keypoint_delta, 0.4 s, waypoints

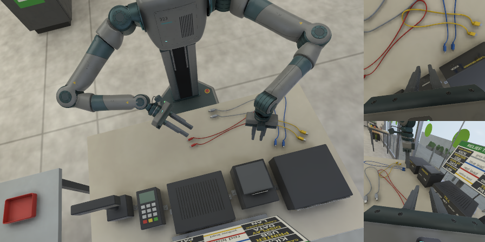R -73 968 381, 82 34 -47, -42 -20 -88, 36. L 259 1041 361, 4 98 -21, 98 -8 -19, 26. Base. Camera 2010, -10 91 41, 99 10 0

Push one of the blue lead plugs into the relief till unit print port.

R532521507493480464464542491 L500500500500500500500500500 B500500500
